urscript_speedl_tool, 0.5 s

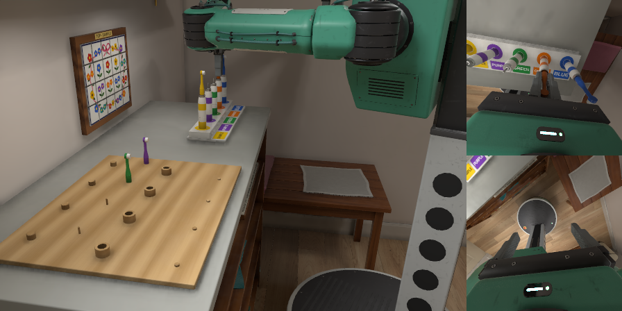R 311 90 1353, 0 100 0, 53 0 85, 110. L -46 268 1434, 0 100 0, 20 0 98, 12. Base. Camera 426, 1 38 93, 100 -2 0

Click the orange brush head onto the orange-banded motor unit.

speedl(in_tool([-0.002, 0.000, 0.000, 0.00, 0.00, 0.00]), a=5) # right
rq_move(0) # right
speedl(in_tool([0.000, -0.001, -0.003, 0.00, 0.00, 0.00]), a=5) # left
rq_move(255) # left
set_base([0.000, 0.000, 0.000])
